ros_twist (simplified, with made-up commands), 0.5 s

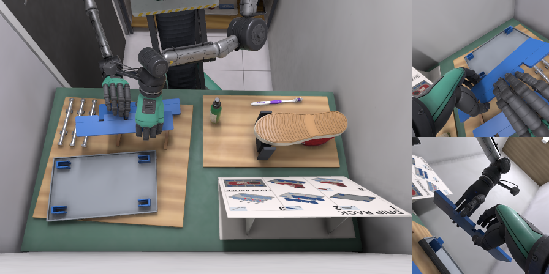R 376 -214 140, 97 -8 -24, 25 34 90, 28, tips 15 25 124, 21 68 125, 4 69 125, -13 68 122, -28 70 109. L 405 -161 130, -22 -16 -96, -96 20 19, 54, tips 15 -15 124, 21 -85 125, 4 -83 125, -13 -81 122, -28 -80 109. Base. Camera 782 -60 911, -35 9 -93, 19 98 3

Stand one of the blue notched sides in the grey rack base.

right_twist: {linear: {x: 0.037, y: -0.002, z: -0.011}, angular: {x: 0.01, y: 0.00, z: -0.01}}
right_gripper: {position: 0.014}
right_thumb: {thumb_x: 0.000, thumb_y: 0.010, thumb_z: 0.000}
right_index: {index_x: 0.000, index_y: -0.014, index_z: 0.000}
right_middle: {middle_x: 0.000, middle_y: -0.012, middle_z: 0.000}
right_ring: {ring_x: 0.000, ring_y: -0.015, ring_z: 0.000}
right_little: {little_x: 0.000, little_y: -0.015, little_z: 0.000}
left_twist: {linear: {x: 0.000, y: 0.000, z: 0.000}, angular: {x: 0.00, y: 0.00, z: 0.00}}
left_gripper: {position: 0.040}
left_thumb: {thumb_x: 0.000, thumb_y: 0.000, thumb_z: 0.000}
left_index: {index_x: 0.000, index_y: 0.000, index_z: 0.000}
left_middle: {middle_x: 0.000, middle_y: 0.000, middle_z: 0.000}
left_ring: {ring_x: 0.000, ring_y: 0.000, ring_z: 0.000}
left_little: {little_x: 0.000, little_y: 0.000, little_z: 0.000}
cmd_vel: {linear: {x: 0.000, y: 0.000}, angular: {z: 0.000}}
